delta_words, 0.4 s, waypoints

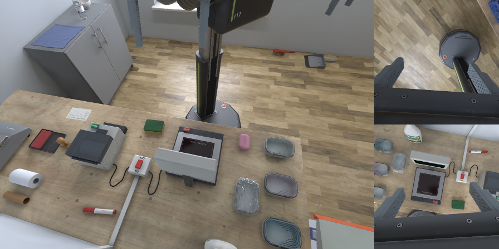R -44 198 314, -6 90 -43, -100 -7 -1, 110. L 591 381 770, 0 100 0, -86 0 -51, 110. Camera 771, -5 85 52, 100 6 0

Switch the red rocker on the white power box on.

R left 25 down 58 near 37 tipaway 3 cw 6 tipleft 5 close 57 L near 2
